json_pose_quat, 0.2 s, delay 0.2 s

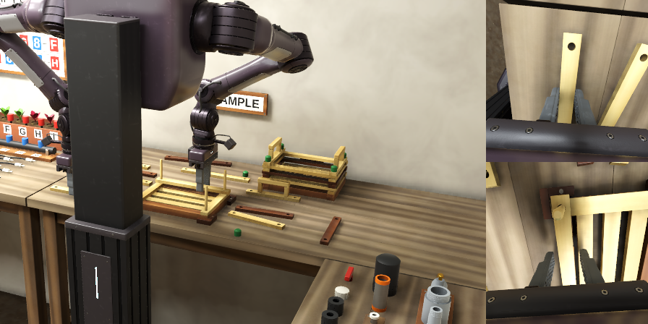R 353 -30 844, 0 0 -100, -100 -2 0, 38. L 217 329 814, 0 0 -100, 100 1 0, 22. Base. Camera -1244 -744 1535, 89 33 -33, 36 -93 4
{"right": {"position": [0.353, -0.030, 0.844], "rotation": [0.002, -0.714, 0.700, 0.001], "gripper": 0.038}, "left": {"position": [0.217, 0.329, 0.814], "rotation": [0.001, -0.703, -0.712, -0.002], "gripper": 0.022}, "base": [0.000, 0.000, 0.000]}

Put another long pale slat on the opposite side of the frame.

{"right": {"position": [0.353, -0.032, 0.853]}, "left": {"position": [0.218, 0.329, 0.823], "gripper": 0.001}}
